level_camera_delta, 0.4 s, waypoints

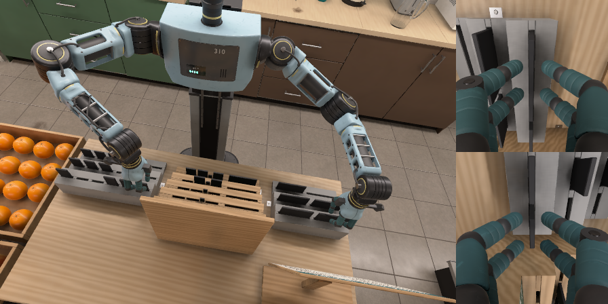R -229 800 414, 0 100 0, 14 0 99, 19, tips 19 -18 131, 19 18 131, -19 17 131, -19 -18 131. L 448 804 317, 0 100 0, -14 0 -99, 19, tips 19 18 131, 19 -17 131, -19 -17 131, -19 18 131. Base. Camera 1754, 7 82 57, 100 -9 0

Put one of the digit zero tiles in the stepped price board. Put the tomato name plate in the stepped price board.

R501505500500500500493t500505500i500494500m500495500r500505500 L499502501500499501494t500496500i500505500m500505500r500495500 B500500500
